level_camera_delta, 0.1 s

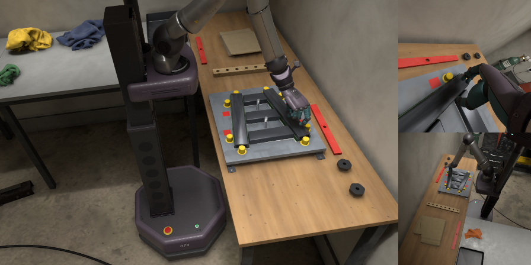R 332 857 941, -1 100 -4, 68 -2 -73, 44, tips 15 17 124, 24 76 126, 6 76 125, -10 41 66, -22 39 60. Base. Camera 1804, -4 70 72, 100 6 0

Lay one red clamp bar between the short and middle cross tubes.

R533502510501476500501t500500501i500500500m501501500r500500500l500500500 B500500500
